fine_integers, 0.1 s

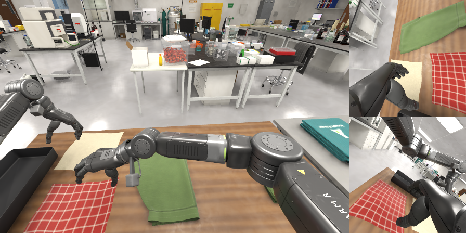R 308 296 234, -9 36 -93, -20 91 37, 82, tips 15 -2 124, 21 95 126, 4 95 125, -12 95 122, -27 95 107. L 460 531 238, -28 24 -93, -72 59 36, 82, tips 14 2 125, 21 -95 126, 4 -95 125, -13 -96 122, -28 -96 107. Base. Head 9 36. Camera 81 17 676, 80 12 -59, 15 -99 0
30770,29582,23392,3318,-30186,-5758,8221,1505,-208,12403,2110,9491,12568,397,9536,12534,-1236,9547,12197,-2743,9542,10682,46021,53136,23835,12592,-26654,-5085,8187,1442,199,12465,2124,-9470,12558,379,-9507,12532,-1265,-9569,12179,-2763,-9609,10655,0,0,0,1486,6206

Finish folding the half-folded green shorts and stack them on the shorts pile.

33990,26299,21839,1437,-30670,-5148,8240,1513,-210,12404,2104,9493,12562,402,9559,12534,-1232,9570,12194,-2757,9672,10615,46822,50227,22366,13507,-26416,-4454,8143,1450,189,12468,2119,-9490,12555,384,-9527,12533,-1260,-9590,12177,-2756,-9629,10650,-8,-14,0,1471,6204
